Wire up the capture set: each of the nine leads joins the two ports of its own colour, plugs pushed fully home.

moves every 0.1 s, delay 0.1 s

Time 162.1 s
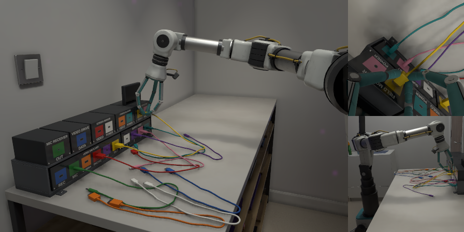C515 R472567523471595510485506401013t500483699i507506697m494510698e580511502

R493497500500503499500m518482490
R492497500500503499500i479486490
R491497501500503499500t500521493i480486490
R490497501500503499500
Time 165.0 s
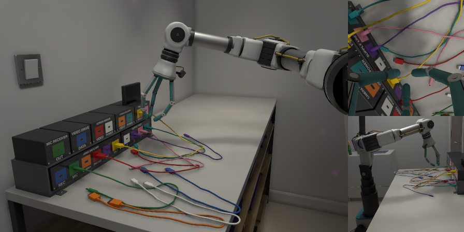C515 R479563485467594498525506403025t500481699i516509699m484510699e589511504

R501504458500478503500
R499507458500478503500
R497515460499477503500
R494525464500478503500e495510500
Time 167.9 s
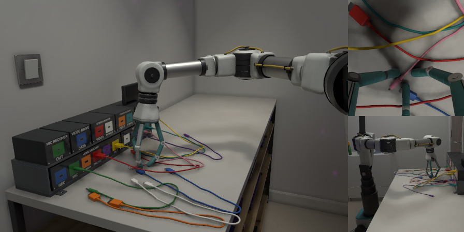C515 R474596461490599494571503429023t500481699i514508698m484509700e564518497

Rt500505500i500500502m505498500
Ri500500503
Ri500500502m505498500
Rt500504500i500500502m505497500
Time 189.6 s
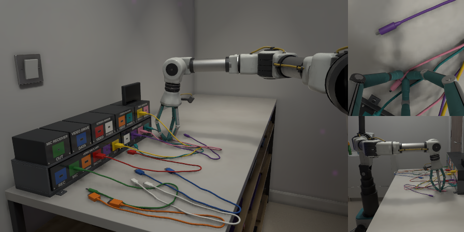C515 R493596526489599508465503406005t500488700i507504699m494503699e588519504

hold
Ri497498501
hold
Ri497498501
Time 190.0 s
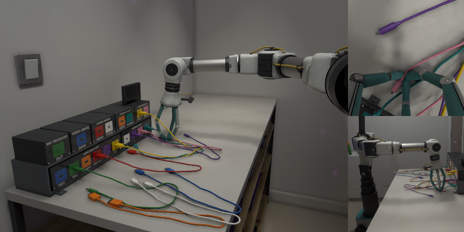C515 R493596526489599508465503406004t500487700i504502699m493504700e588519504

Rt500501500i497498501
Ri496498501
hold
Rt500507498i493497497m509496497
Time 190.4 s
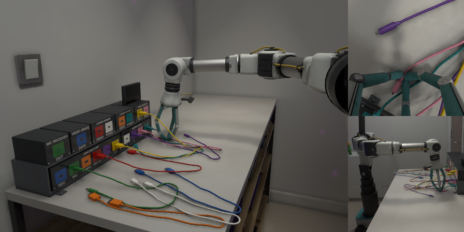C515 R492596526489599508465503406004t500487700i502501699m492504700e588519504

Rt500515495i484492492m518490492
Rt500521492i477487487m525486487
hold
hold
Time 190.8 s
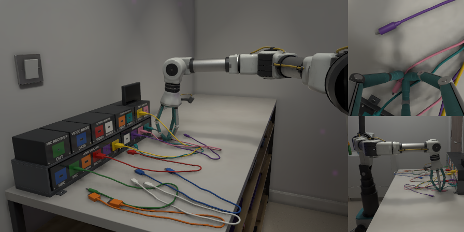C515 R492596526489599508465503406000t500489699i502501698m495502699e588519504

R501507499
hold
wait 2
R501498499
R501489499
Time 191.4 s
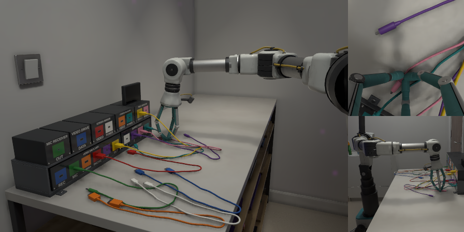C515 R492596526489599507465503406000t500489698i502501698m495502698e588519504

R503480501
R505469503t500516494i480489490m519490491
R507459505500500502500t500513496i484491493m516492493
R507450507500499503500e510484500
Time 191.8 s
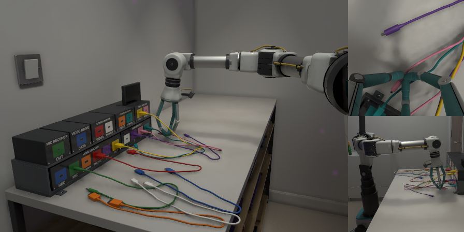C515 R494588527489599507466503406000t500489699i502501698m495502699e590517504

R505441507501499505500
R501438504502499506500t500508497i490494496m510495496
R490449500502500506500
R479465498501500504500
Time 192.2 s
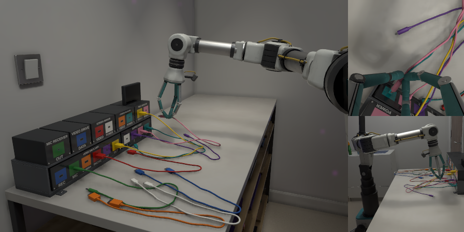C515 R493569529482598508466502406001t500489699i502501699m494503699e593511504

R476488499
R480503501500500501500
R489508502
R496505501
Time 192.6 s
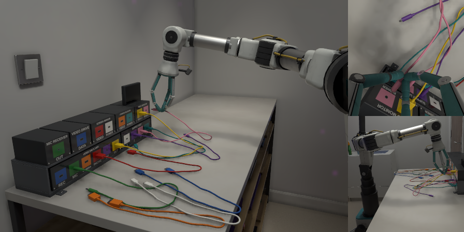C515 R486567530481598508466501406001t500488699i502501699m494503699e586510503

hold
hold
hold
R497499500500501500500
R492498502500502500500
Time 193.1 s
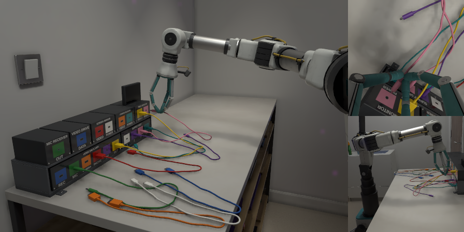C515 R486568530480598508466501406001t500488699i502501699m494503699e586510503

R490498503
R490499503
R493499502
R495499501
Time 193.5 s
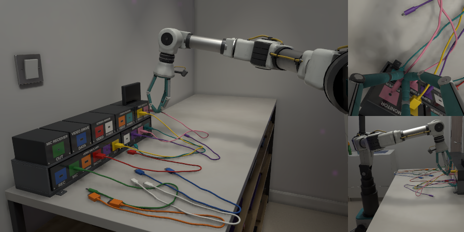C515 R483568532481598508465501407001t500488699i502501699m494503699e583510503

R495498500
R496498500
R497498500
R497498500t500510497i488494495m512494495
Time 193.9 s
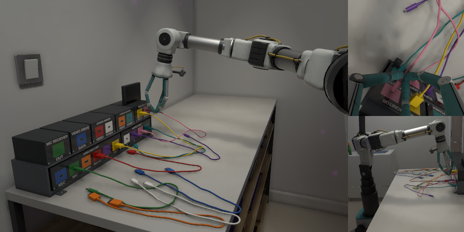C515 R481568532481598509464501407001t500488699i502501699m494503699e580510502

R497498500t500512496i486492494m514492494
R496498500t500514495i484491492m517491492
Rt500515494i481489491m519489491
Rt500517494i479488490m521488490
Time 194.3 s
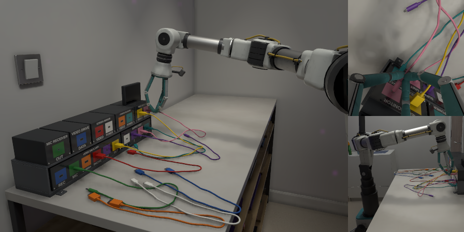C515 R480568533481598508464501407000t500489699i502501699m495503699e579510502

Rt500519493i477487488m523487489
hold
hold
R497498500t500520492i476486487m524486488
R496498500i475486487m524486487
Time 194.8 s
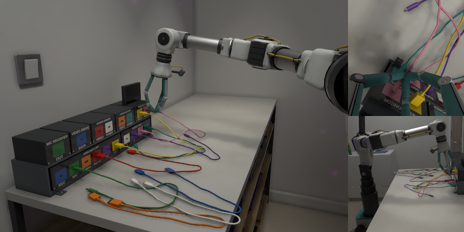C515 R480568533481598508464501407000t500489699i502501699m495503699e579510502

R494499501
R494499501
hold
R495498500
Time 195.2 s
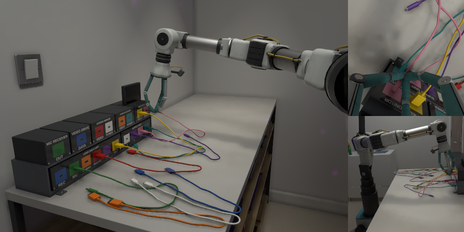C515 R480568533481598508464501407000t500489699i502501699m495503699e578510501

hold
hold
R494498500t500523490i472484484m528484485
R493497501t500524490i471483483
R492497501m529484484
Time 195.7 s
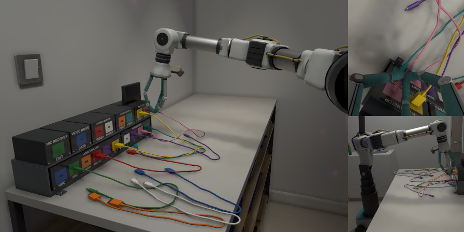C515 R479568533482598508464501407000t500489699i502501699m495503698e577510501

R491497501
R491497501
R493498501
R493498501
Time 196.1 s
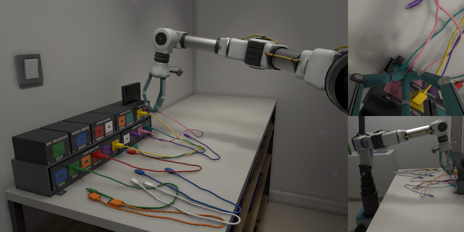C515 R478567534482598508464501407000t500490699i502501699m496503698e576510501

Ri470483483
Rt500523491i470483484m527484485
Rt500516494i475487488m519488490
Rt500509497i480491492m511492494
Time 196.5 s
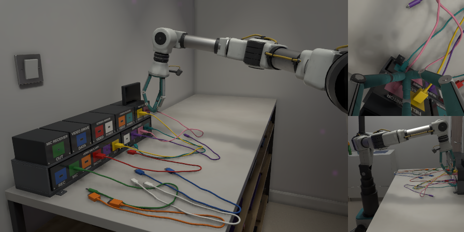C515 R478567534481598508464501407000t500492697i506501700m499502698e575509501

Rt500504499i487495495m505496497
R497500499t500503500i489496496m503497498
R501500498t500498501i496501497m497500500
R503500497t500493502i503506499m489504502
R503499497t500492502i506507499m488506502
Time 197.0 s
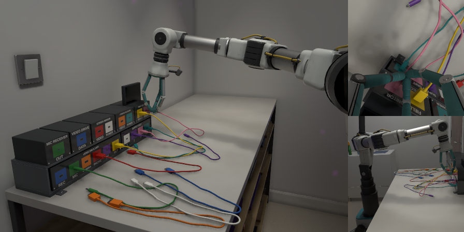C515 R478567534481598509464501407003t500490698i507503699m496504698e576510501

R503499497t500492501i508506500m490505501
R504497497t500497500i505503500
R505494497m498501500
R506490496t500501500
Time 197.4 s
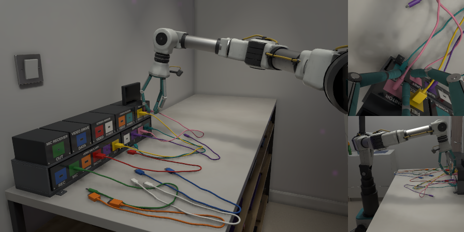C515 R478567533481598509465501407021t500483699i514508699m486508699e578510501

R506489496
hold
hold
hold
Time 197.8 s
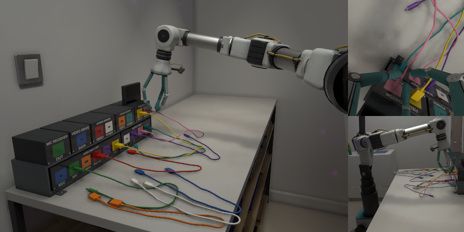C515 R480565533481598509464501407021t500484699i514509699m485509699e579509502

hold
R509495498t500505500i496498500m503498500
R519491498500501500500
R534490497501504501500i496498500m504498500
R547492498503508502500t500505500i496497500m504498500
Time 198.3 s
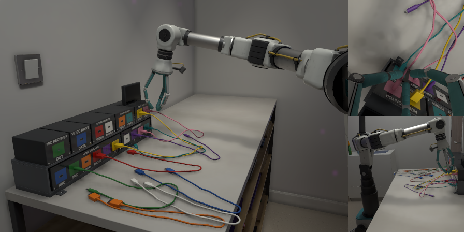C515 R483563533481598509464501407013t500488699i511507699m488507699e585509503

R558497499506512504500i496497500
R564502502507516505500t500505500m504498500
R561513507508518505500t500505500i496498500m504498500
R552526510508519505500t500505500i496498500m503498500
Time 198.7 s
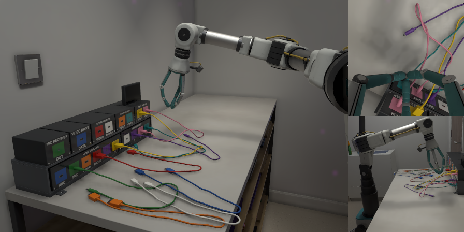C515 R502563534478596519450505413003t500493699i507504699m492505699e608512505

R535541509507517504500i496498500m504498500
R519548505506514504500i496497500m504497500
R508544501504509502500
R503535499502505501500t500506498i493495497m505496498
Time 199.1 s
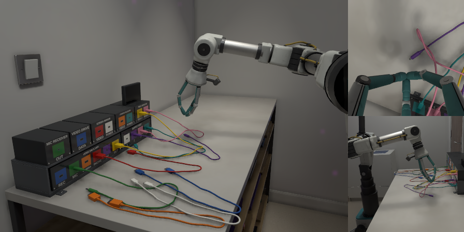C515 R514576538478592531434509425000t500495700i505504701m494504700e619517504

R501520498t500507498m506496497
hold
Ri493496497
R500499499
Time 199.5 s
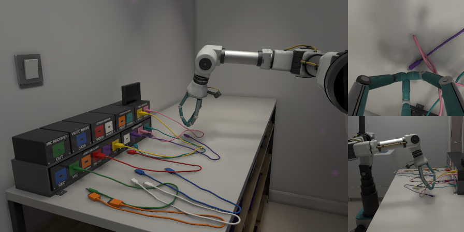C515 R514584538478592533432510427000t500496700i505503700m495504700e619518504

Ri493495497
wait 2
R499501496496500497500
R498505493492501495500i493496497e483496503
R497508491488501492500
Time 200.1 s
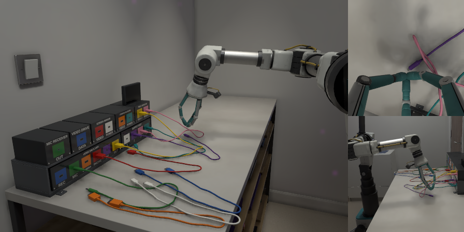C515 R514584538480593530432509427000t500496700i505504700m495504700e617518504

R497510492487501492500t500505497i494496497
R498513495487501492500
R499518497488501492500
R500516496491500494500t500505498
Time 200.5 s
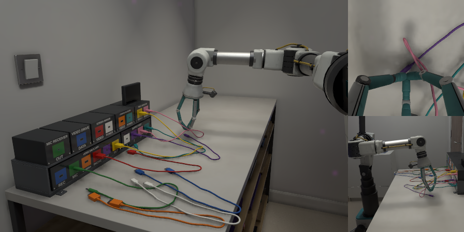C515 R514589535489598516432504427000t500496699i505504700m495504700e608517505

R502510493t500509497i490494495m510494495
R505503491t500504498i495497497m505497497
R505499490t500493500i505502499m496502499
R504499492t500486500i511505500m490505500
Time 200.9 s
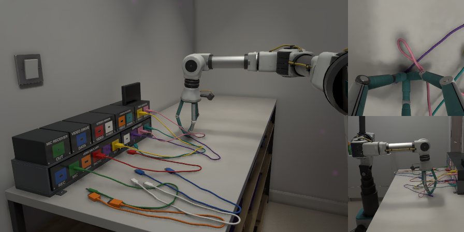C515 R514593532493599510432503427000t500496699i505504699m495504699e607518505

Ri512506501m490506501
Ri511506501m492504501
Ri507503500
R500502498t500499500i505502500
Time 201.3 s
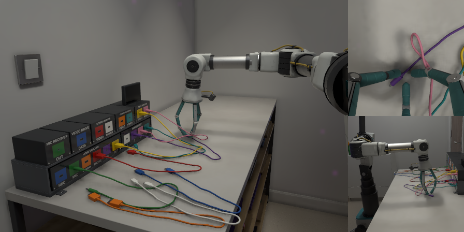C515 R515593531493599510432503427024t500482699i517510700m484509700e608518505

R500506498
R501511499i502500500
R501512499i501499500
R501509499i500499500
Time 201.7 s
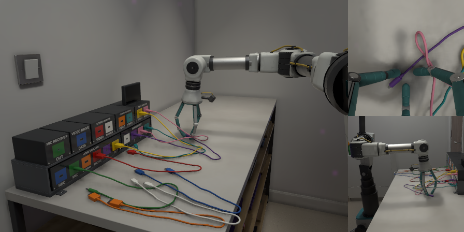C515 R515595531493599510432502427027t500481699i518511698m484509700e608518505

R501508500t500502501i502500502m503499500
Rt500504500i500500502m505497500
R501507501t500505500
R501508501t500506500i499500502m505497500
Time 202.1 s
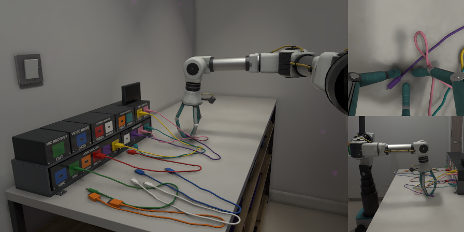C515 R515596531493599510432502427022t500483700i517510697m487507700e607518505

Rt500505500m505497500
Rt500505500i500500502m505497500
Rt500505500i500499502m505497500
Rt500505500i500499502m505497500
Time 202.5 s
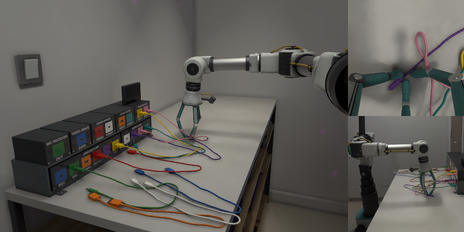C515 R515596531493599510432503427012t500488699i513508697m492504700e607518505

Rm505497500
Rt500499500i499499502m501500500
hold
Ri498499501
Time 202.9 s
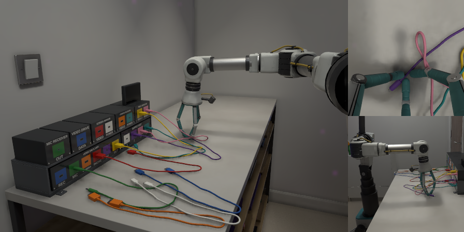C515 R515596531493599510432502427009t500489700i512507698m493503700e607518505

Ri498499502
hold
hold
Ri498499502
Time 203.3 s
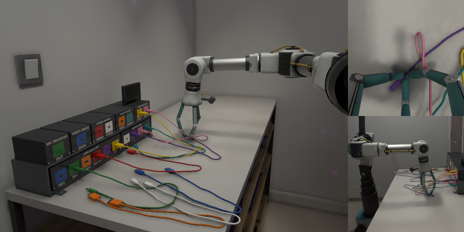C515 R515596531493599510432502426007t500489699i509505698m493503700e607519505

Ri498499501
hold
Ri498499501
hold
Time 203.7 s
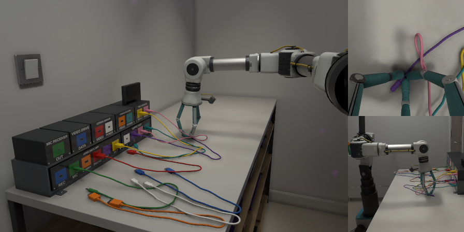C515 R515596531492599510432502427005t500489699i506504698m493503700e607519505

hold
Ri498498501
hold
Ri498498501
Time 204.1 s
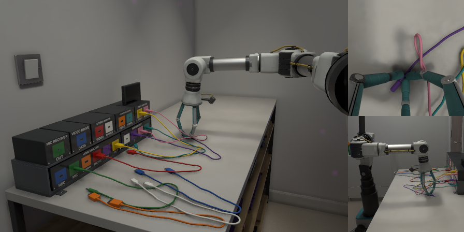C515 R515596531492599510432502427004t500489699i505503698m493503700e607519505

Ri498498501
Ri497498501
hold
hold
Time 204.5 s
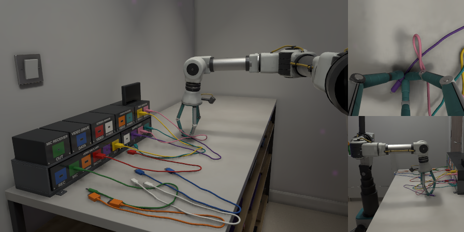C515 R515596531492599510432502427003t500488699i504502699m493503700e607519505

Ri497498501
hold
hold
Ri496498501
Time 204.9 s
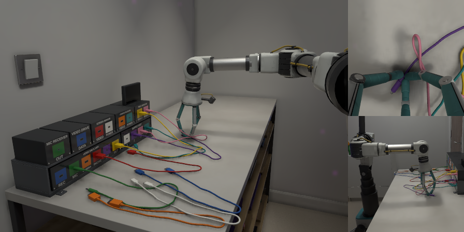C515 R515596531492599510432502426003t500488699i503502699m493503700e607518505

hold
Ri500500501
Rt500507498i492495497m510495496
Rt500514495i484491492m519490492
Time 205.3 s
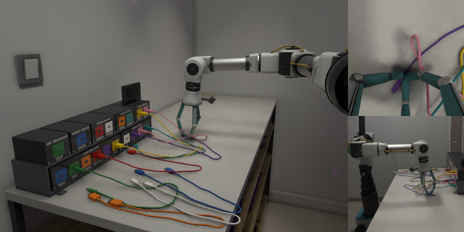C515 R515596531492599510432502426002t500488699i502501699m493503700e607518505

Rt500520492i477486487m526486487
hold
hold
hold
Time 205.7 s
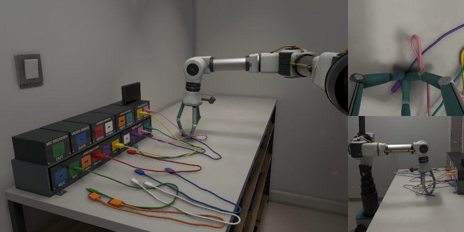C515 R515596531492599510432502427000t500490698i502501698m495503699e607519505

R502507500
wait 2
R502499500
R503491502
R507488509
R513486517t500515495i481488491m520489491
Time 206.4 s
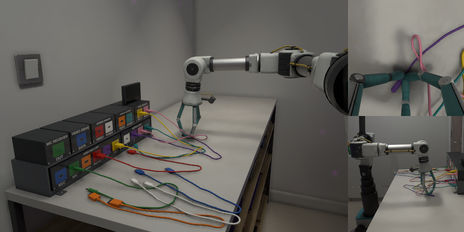C515 R515595532493599510432503427000t500490698i502501698m495502699e608518505

R523487525t500509497i488493495m513493495
R532487531t500508498i490494496m511494496
R542483530
R549477523
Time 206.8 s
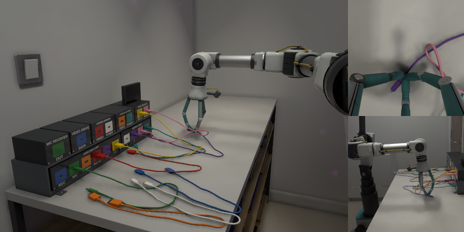C515 R525590542493599510432502427001t500489699i502502699m494503700e615518505

R550472504
R544467485501499500500
R527466465501497500500
R509468452501495500500t500509497i489493495m513493494
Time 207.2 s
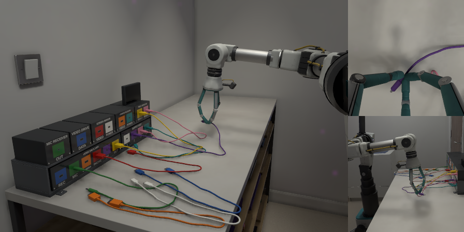C515 R540580540492599511433503426001t500489699i502502699m494503700e629519502

R490473446500494500500t500511496i486492494m516492493
R477478445500493500500t500513495i484490492m518490492
R468483447500492501500t500508497i490494495m512494495
R463487447500492501500e474492507
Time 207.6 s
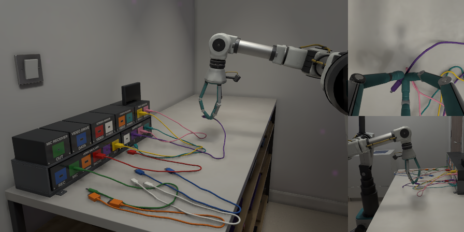C515 R534573522491599511439503421000t500489699i502502699m494503699e627518502

R460491449500491502500e470490507
R459493449500491502500i490494496
R459496450500491502500
R458498451500491502500
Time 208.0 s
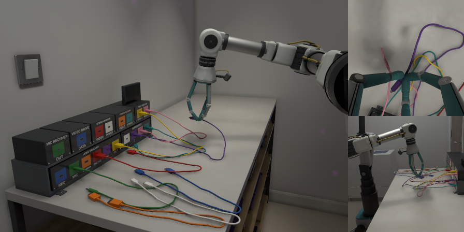C515 R522570508488599511446502416001t500489699i502501699m494503699e619515504

R457500451500491502500
R456501452501491502500e456491501
R456503453501491502500
R455505454501491502500
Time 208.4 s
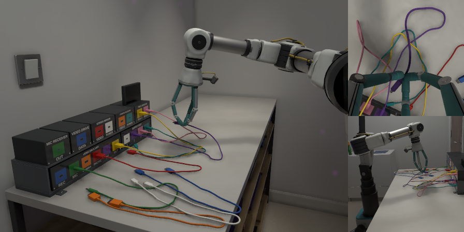C515 R504571489485598510457502410000t500489699i502501699m494503700e600511505

R454507456500492502500
R451508458500492502500
R450509461500493502500e448497490
R448512464501493502500e449497488
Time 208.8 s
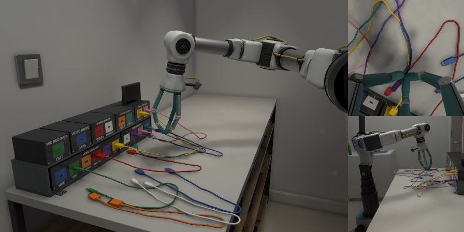C515 R488574475482598509465502406000t500489699i502501699m494503700e582510502

R446514469
R446517474501496501500
R449520482500498501500
R453522490
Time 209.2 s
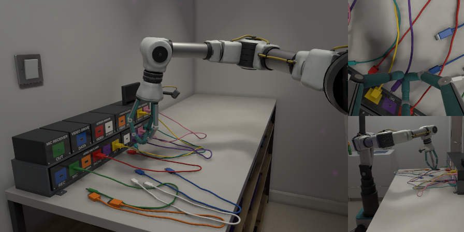C515 R472579467482598508470503405000t500489699i502501699m494503700e568510498

R463520497
R474517501
R486510502
hold
